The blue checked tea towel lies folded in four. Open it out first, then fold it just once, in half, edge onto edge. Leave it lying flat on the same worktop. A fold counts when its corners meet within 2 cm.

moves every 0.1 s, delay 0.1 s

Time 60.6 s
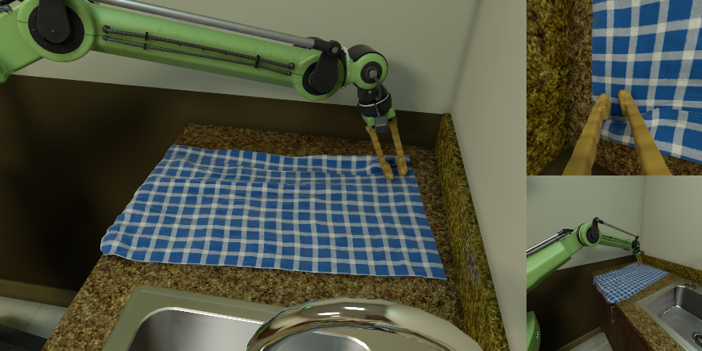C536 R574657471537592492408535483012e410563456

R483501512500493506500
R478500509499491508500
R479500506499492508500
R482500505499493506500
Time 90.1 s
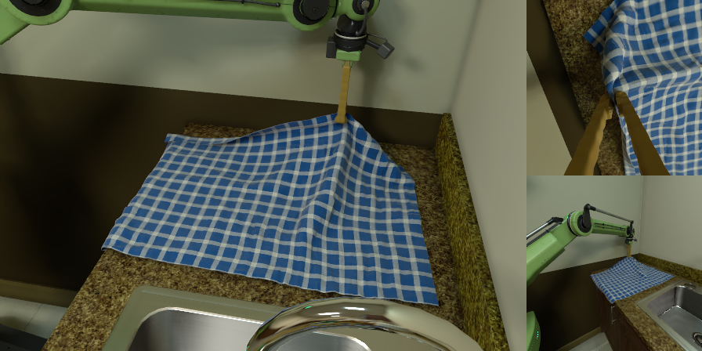C536 R543631487500600499480499402001e402549461

R508521515506500498500
R508525517507500497500
R508528516507501497500
R507528513506501497500
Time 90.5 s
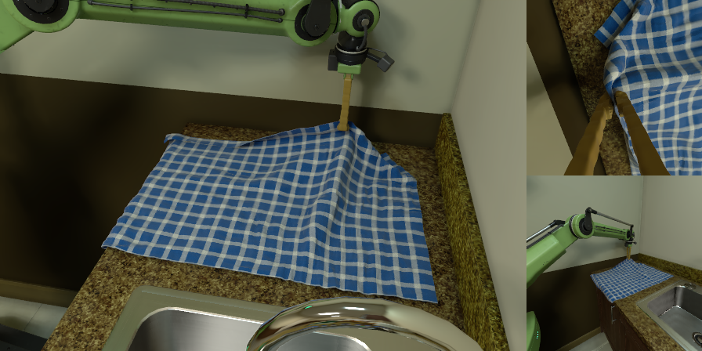C536 R547641493503600507480508402001e404553461

R506527510505500497500
R504524508504500497500
R503518506503500498500
R502513504502500499500
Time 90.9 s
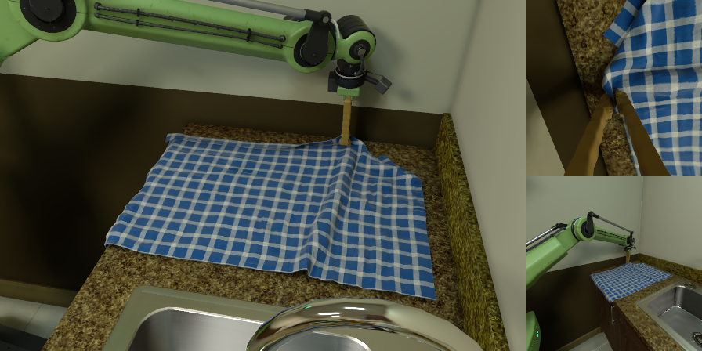C536 R549653497507599515480516403001e406556461

R501507502
hold
hold
hold
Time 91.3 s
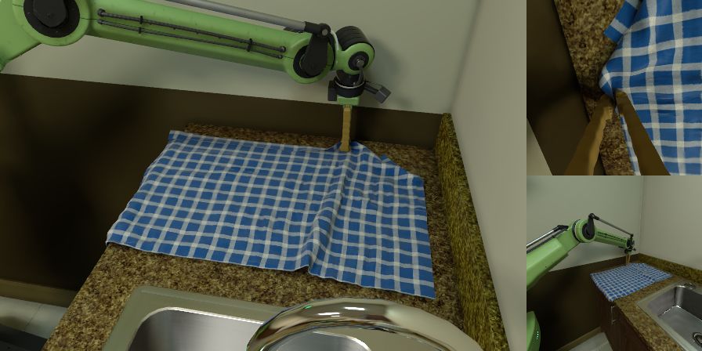C536 R550657498508598516480518404001e407558461

hold
R500498503500500499512
R501497507501500499518
R501496510503500499500
R502494510505499497500
R502489511505497494500
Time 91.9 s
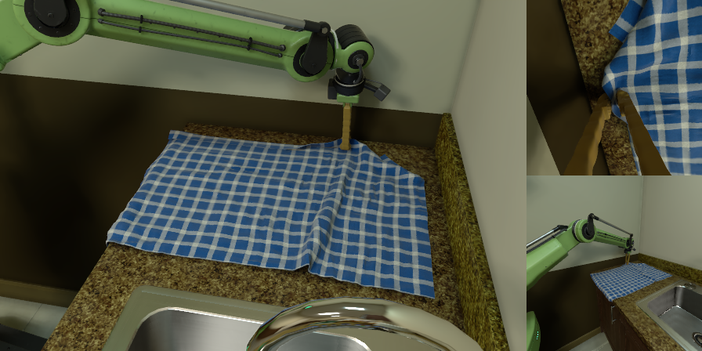C536 R551656501509598518480520404010e407558462

R502485511503494491500
R503485509500488490500
R503489504496483489500
R504494500491479488500
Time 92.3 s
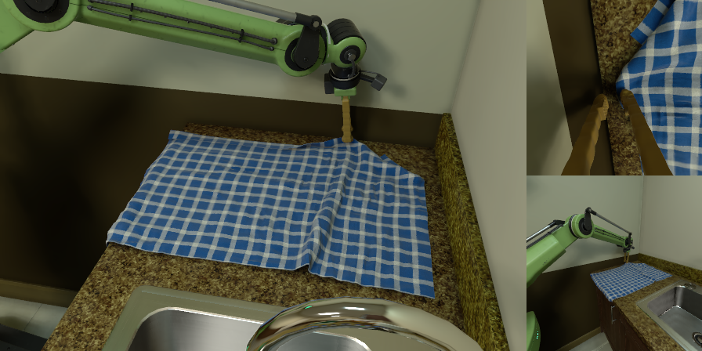C536 R552651505518596524493525403020e404552462

R504496498488476488497
R504497497487475488500
R504498495487474488500
R503497495486474488500
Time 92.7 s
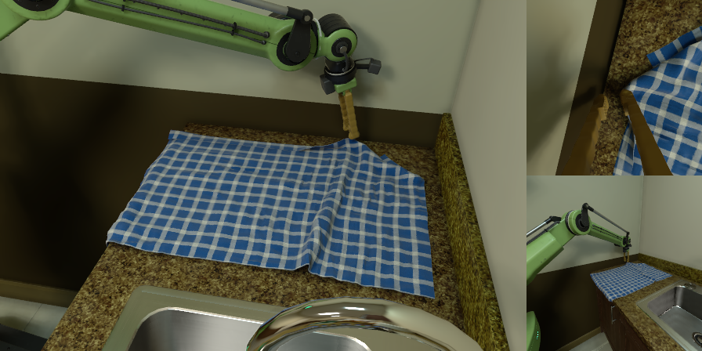C536 R554650504528595516530508405017e401547463

R504497496486474488500
R504497497486474488500
R504497496487474488500
R504497497487475488497
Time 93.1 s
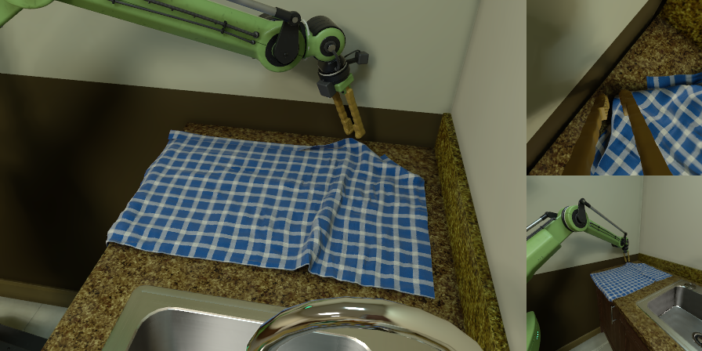C536 R556649502539591510564481426017e398543464

R504497497488477489500
R503498498489479490500
R503498498490482491500
R502497498492484493500
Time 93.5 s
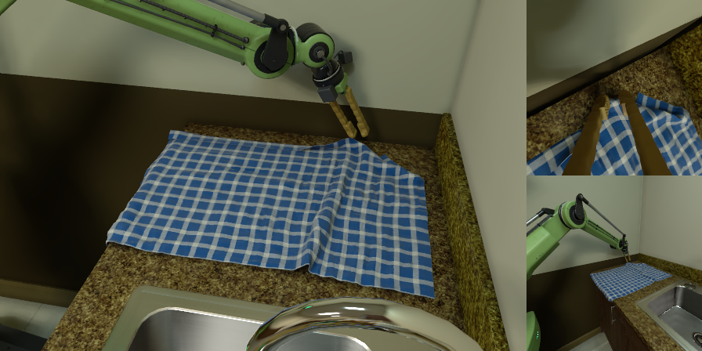C536 R558649501550586511580458458014e395539463

R501498499493486494500
R501498498495490495500
R501498500496493496500
R500498500498496498500
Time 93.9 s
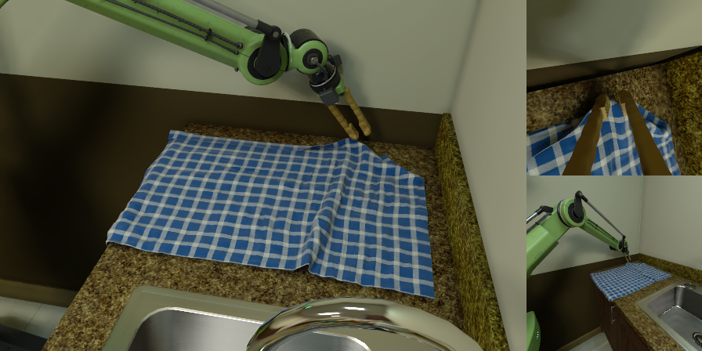C536 R559648500556582513582447480014e394538462

hold
hold
R500499500
hold
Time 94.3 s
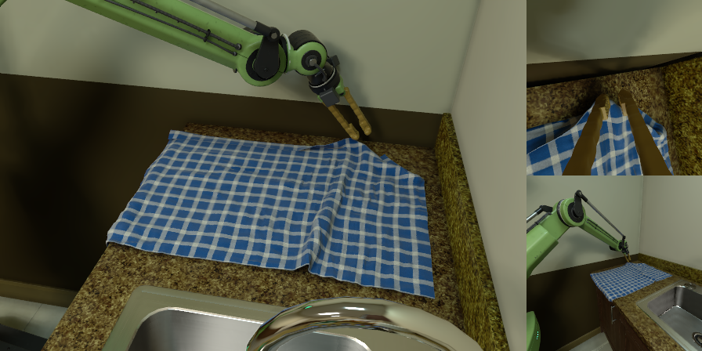C536 R559648500557581513582445484014e394537462

hold
R491505501
R483510501
R478511502
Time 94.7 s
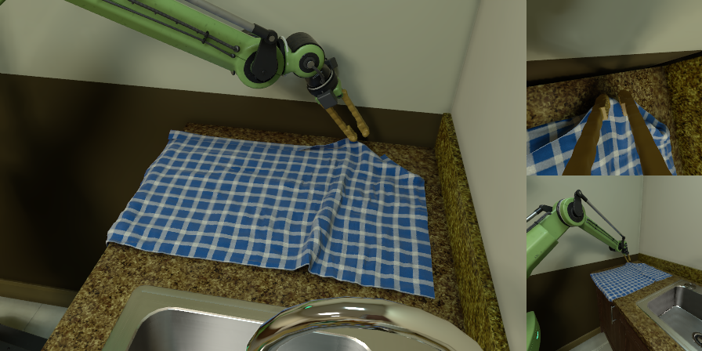C536 R557650500557581513582445484014e394537462

R476511502
R473507504
R471502505
R470499506
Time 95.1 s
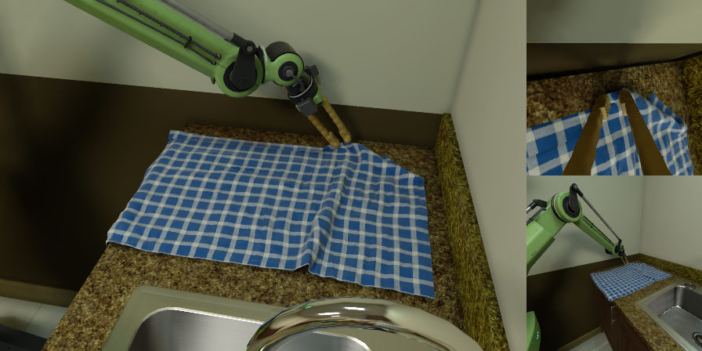C536 R547654501557581513582445484014e389532463

R470499506
R471499506
R470499506
R470500506
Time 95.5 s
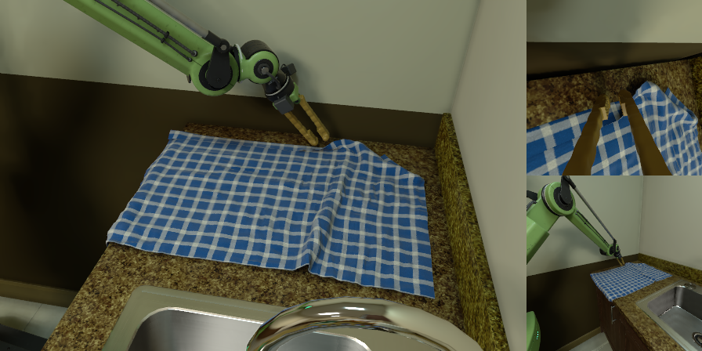C536 R534654503557581513582445484014e383525463

R470499506
R471498506
R471499506
R472499506
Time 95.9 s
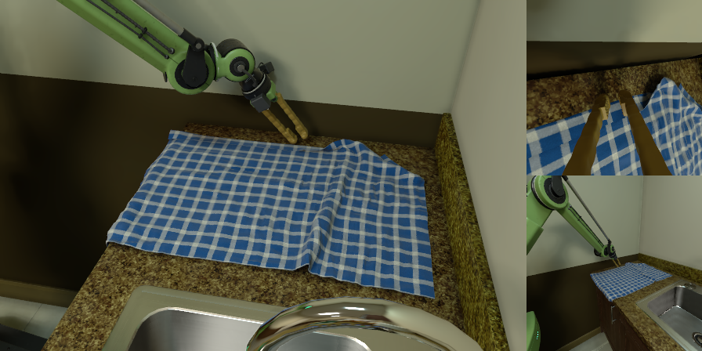C536 R521655506557581513582445484014e376520464

R475499505
R485499503
R494499501
hold
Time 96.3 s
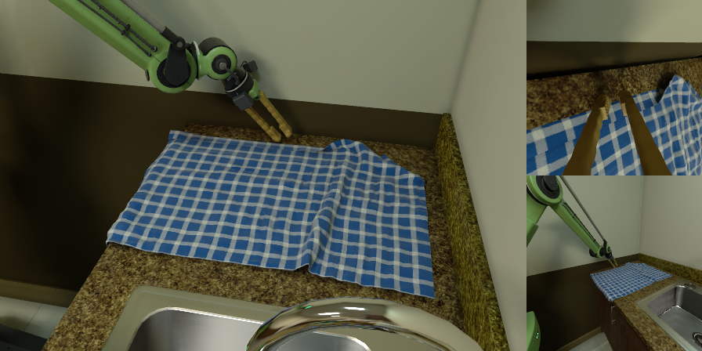C536 R513655507557581513582445484014e371516465

hold
R493495494
R486491486500500500504
R478487477500501501500
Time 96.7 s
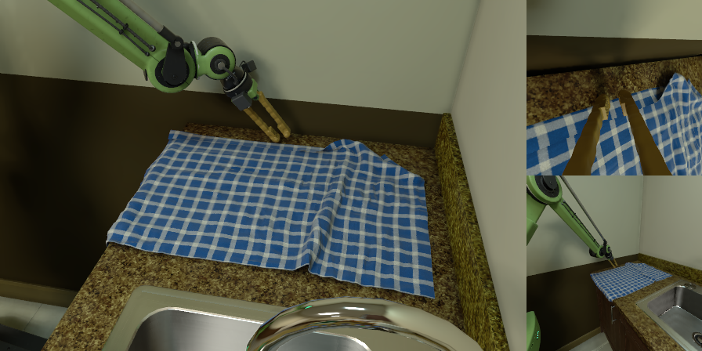C536 R511654505557581513582445484014e370515464

R473484471500502501508
R468482465500502501500
R464482462500502502507
R462485459500502502500
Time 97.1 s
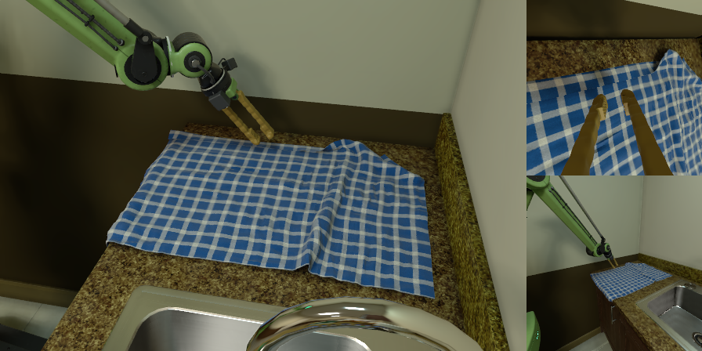C536 R498647492556582512583447482023e360507457

R461488458500502501504
R461492458500502501500
R461496457500503502504
R460498457500503502500
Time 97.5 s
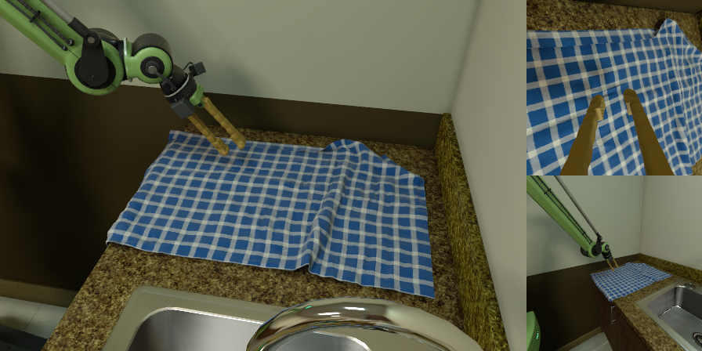C536 R482643473554583511583448479031e345498449

R460499457500503502504
R460499456499502502500
R461499456499502502504
R460500457500503502500
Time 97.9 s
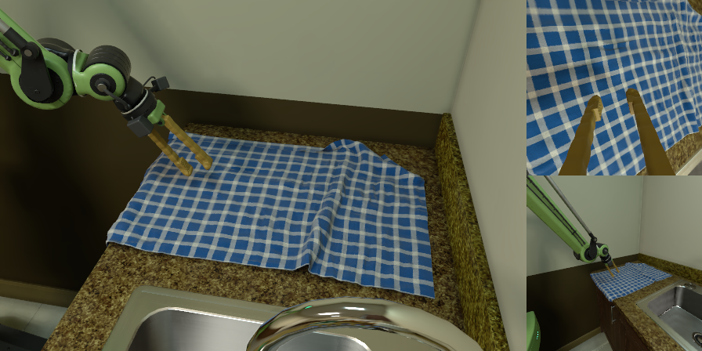C536 R464643454553584510583451476038e332493442

R460501458500503502504
R462502458499502502500
R464504460499502502500
R467505464499503502500
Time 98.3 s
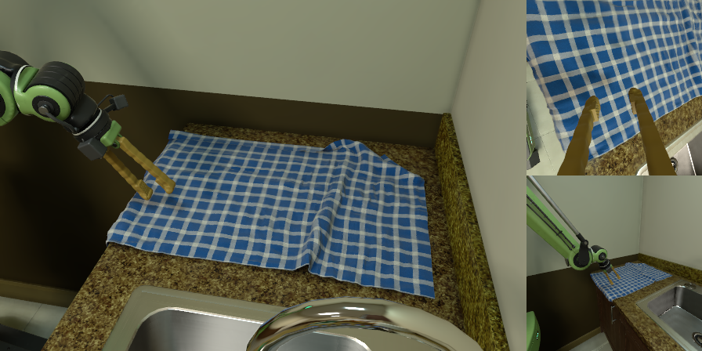C536 R447644435551585509584453473044e320490438

R470505468499502502504
R475504473499502502500
R480504476
R484503482
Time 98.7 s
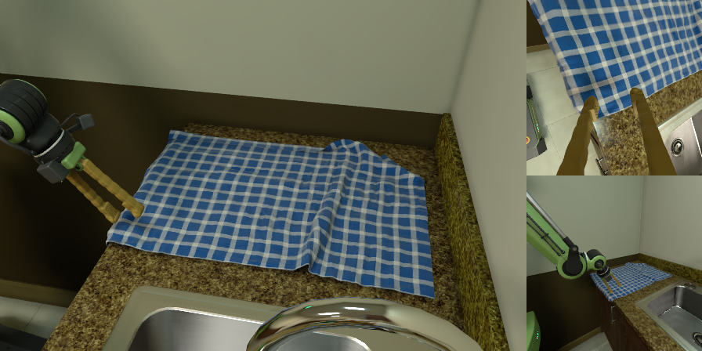C536 R435647422550586508584454470048e314489436

R487502487500501501500
R493500493
hold
hold
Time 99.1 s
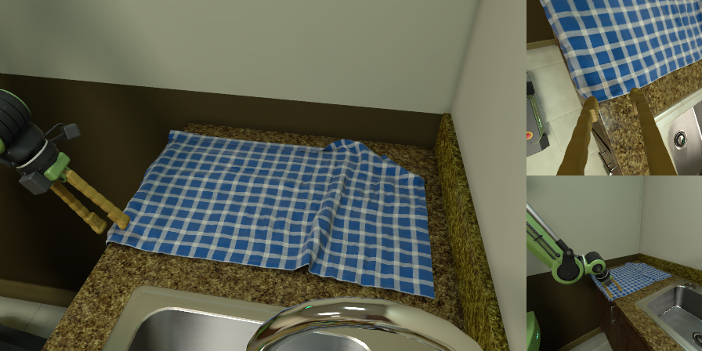C536 R431648417549587508584455469048e313489435

hold
R489501501500500499511
R479504502500500498524
R473505503500500497500
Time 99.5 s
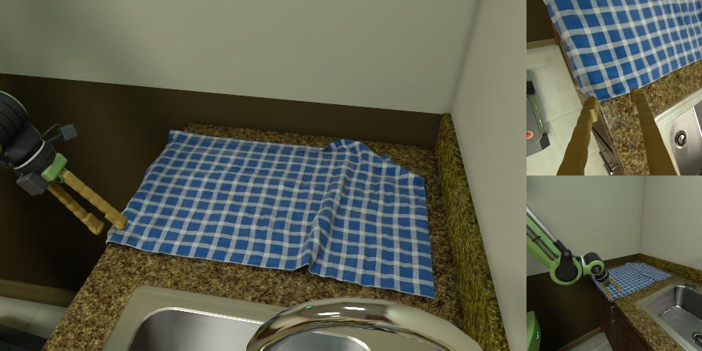C536 R428649417550586507584454469051e312489435

R473506503500500497526
R477505503500500497500
R482503503
R489501501
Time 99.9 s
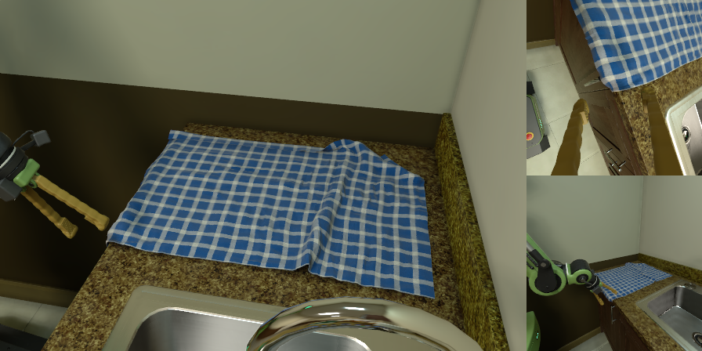C536 R418651418554584507581450469080e309489436

hold
hold
hold
R507492500499499503500
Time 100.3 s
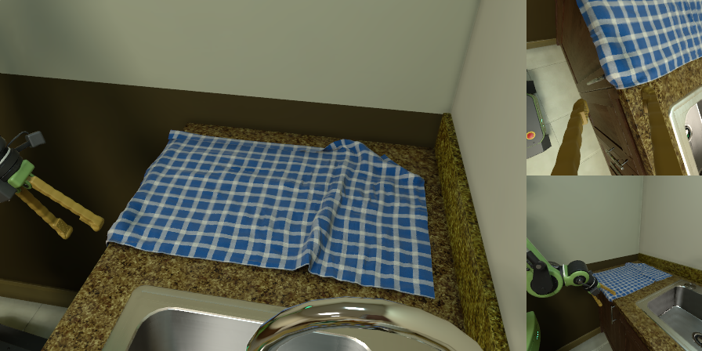C536 R416652418554584507581451469080e308489436

R516485500498499507505
R526481499498499511500
R534481498497498514509
R544486498497497516500
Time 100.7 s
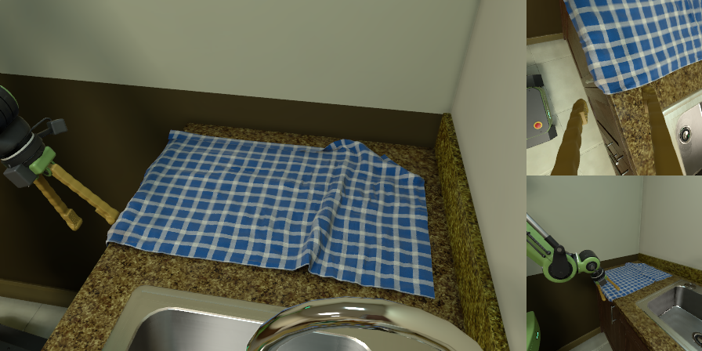C536 R425646418542591506588461472084e305488437

R549494498497497517504
R547503497497498517500
R541508498497498515503
R532512499497498512500
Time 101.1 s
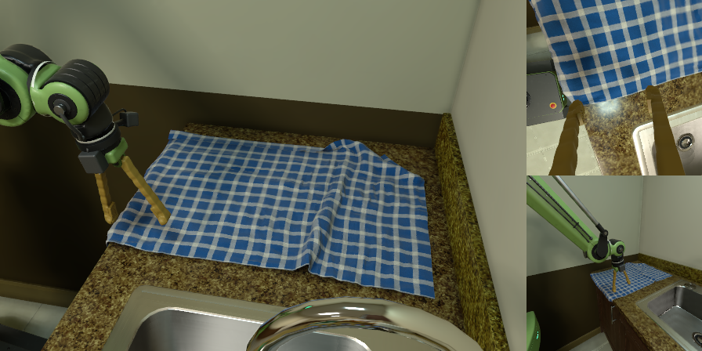C536 R445645417517599502596484477093e325491434

R524515498498498510500
R518514499499499508500
R513511499499499506500
R506505500
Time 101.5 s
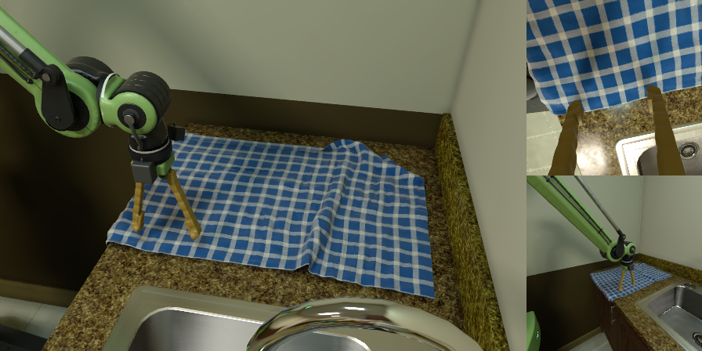C536 R456651416502600500598498480095e345498432

R501500500500500501500
hold
hold
R499505501
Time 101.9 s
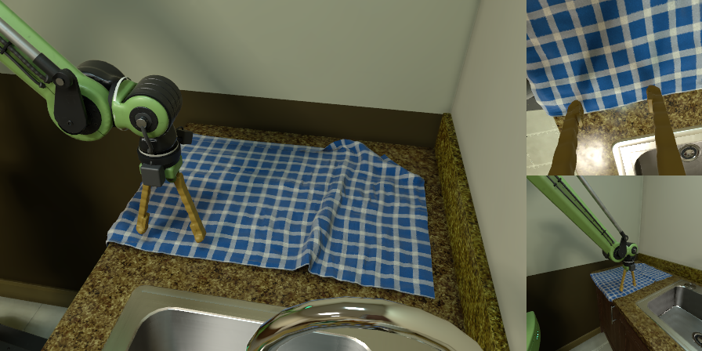C536 R457652416500600500598500480095e349500432

R499511501
R500514500
R499513500
R499510501
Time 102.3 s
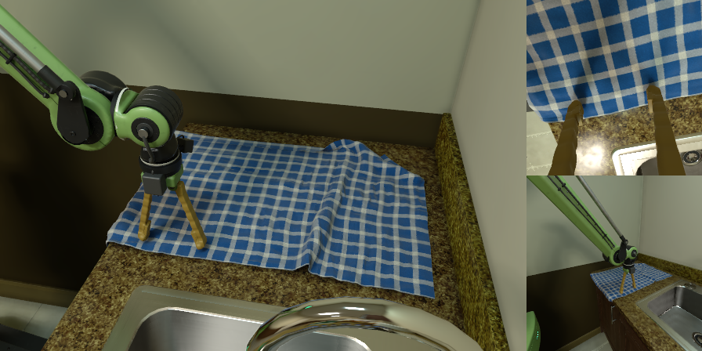C536 R457657416500600500598500480095e352501431

R499507500
R496503494
R493502487
R489503480
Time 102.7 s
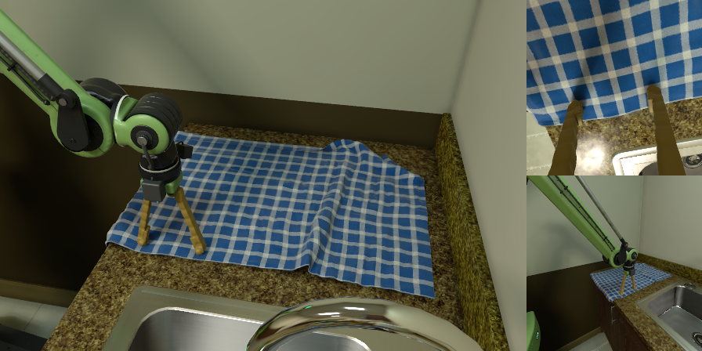C536 R456659414500600500598500480095e354502431

R487503477
R487503477
R488503480
R490503484
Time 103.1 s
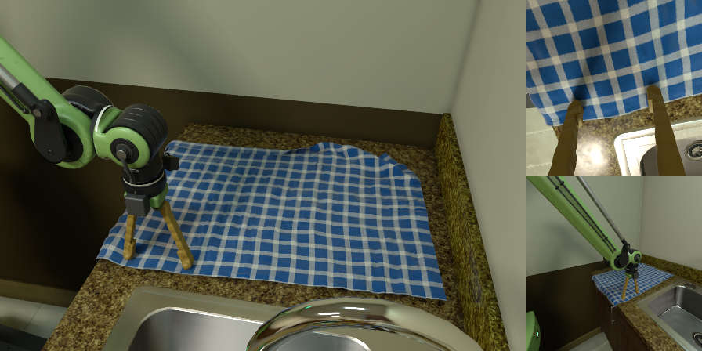C536 R451659405500600500598500480095e352501427

R492501487
R495495492500500499500
R498487497
R499480500
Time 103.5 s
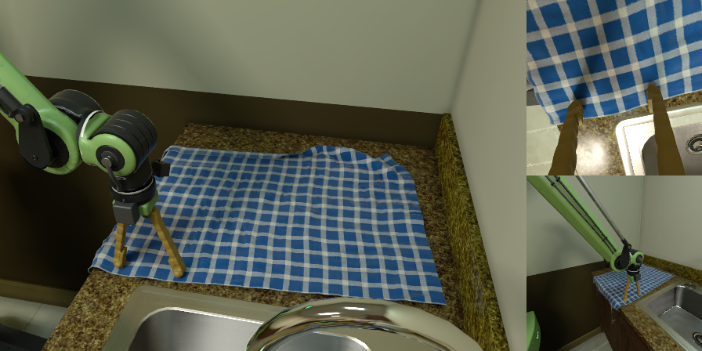C536 R449658401501600500598500480095e349500426

R499478501499500500500
R499480500
R499484500
R499491500
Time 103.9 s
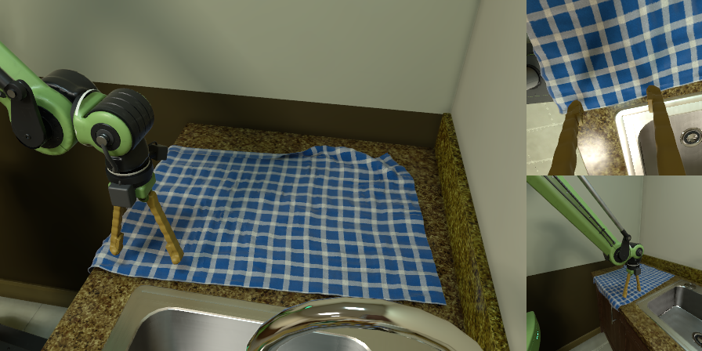C536 R449650401500600500598500480095e343498427

hold
hold
hold
hold
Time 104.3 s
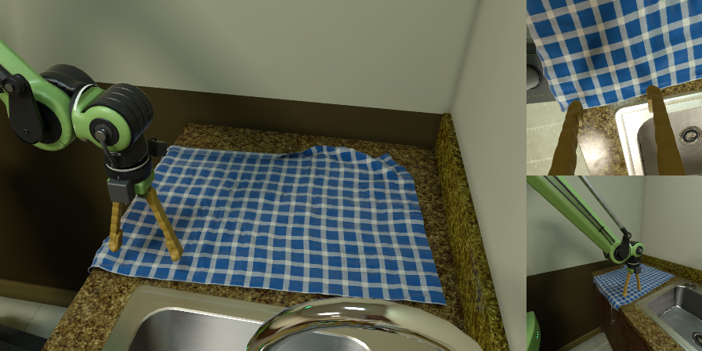C536 R449648401501600500598499480095e342497428

hold
hold
hold
R509497499
R521494498
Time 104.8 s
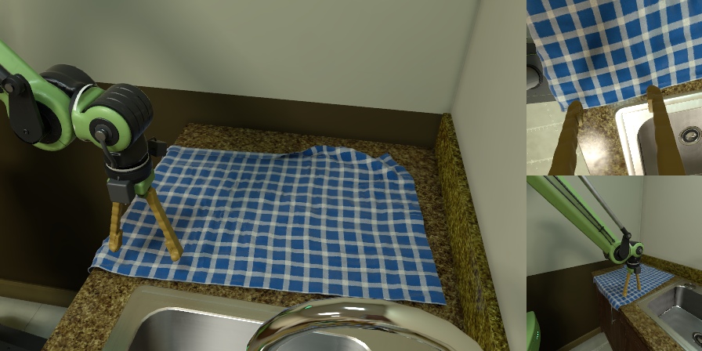C536 R449649401501600500598499480095e342497428

R532492496500499500500
R540491495
R549491494500499500500
R555492494500498499500
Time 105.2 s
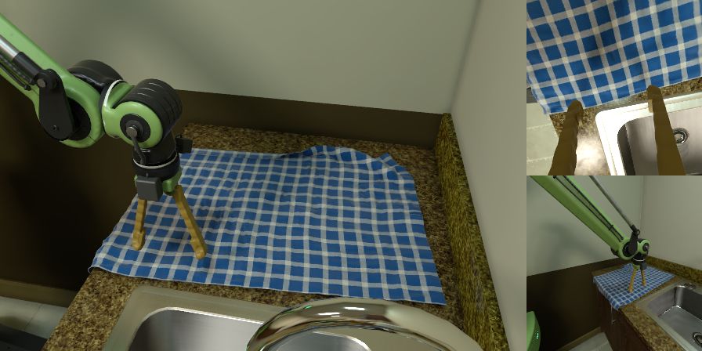C536 R462646399500600500598500481095e349500426

R557494493500498499500
R557496493
R558498493500499499500
R558499494500498499500
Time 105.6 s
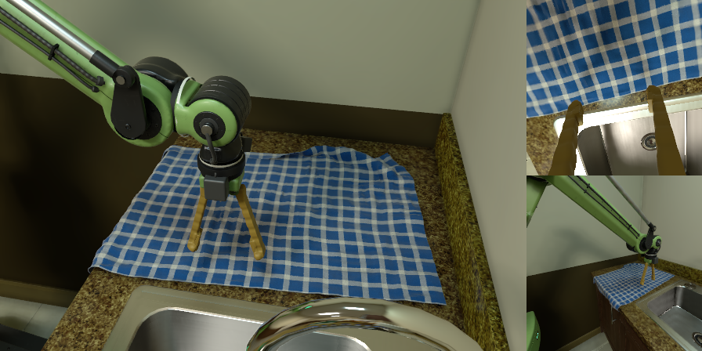C536 R487643396499600500599500483095e365510424

R558499494
R558500493500498498500
R555503493
R552507493499499499500
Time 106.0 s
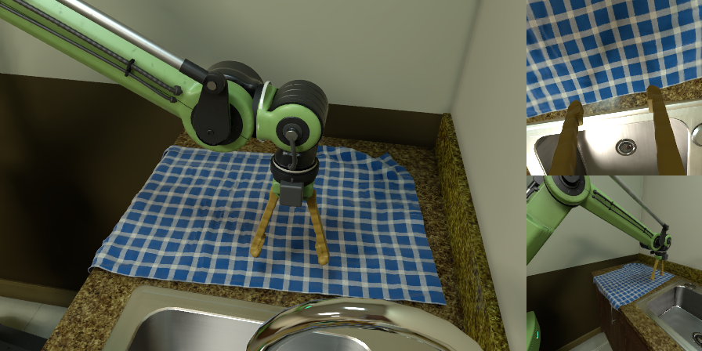C536 R513643393499600500599501485095e383524421

R547510494499499499500
R541511495500499498500
R534510496500499498500
R528510497
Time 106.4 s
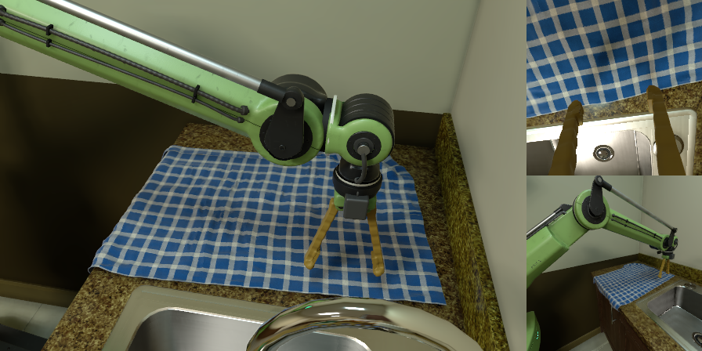C536 R535648390499600500599501487095e398543418

R522508498500499499500
R516504498
R509502499
hold
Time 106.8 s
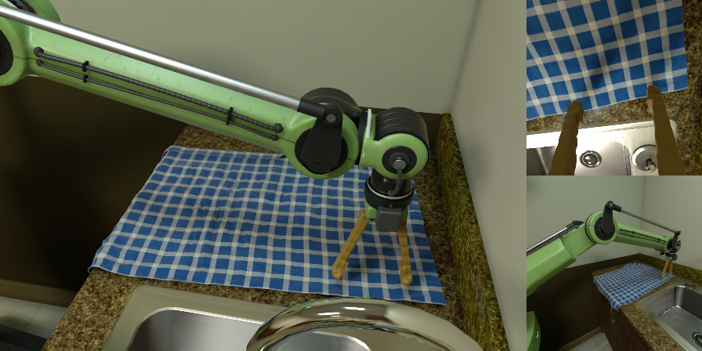C536 R545651389500600500599500488095e406556417

hold
R500504500
R500511500
R500514500
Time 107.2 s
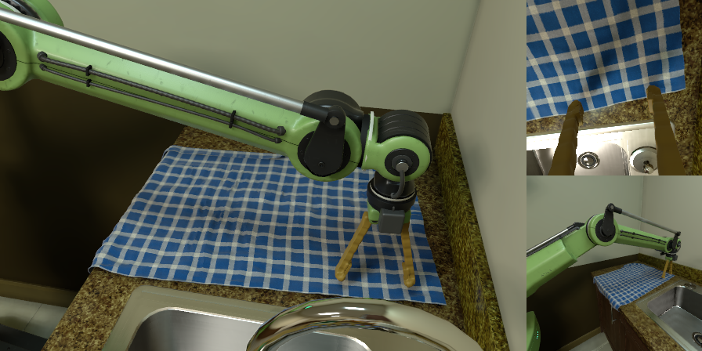C536 R546653389500600500599500488095e406557417

R500512500
R500510500
R500507499
R499503494500501500500
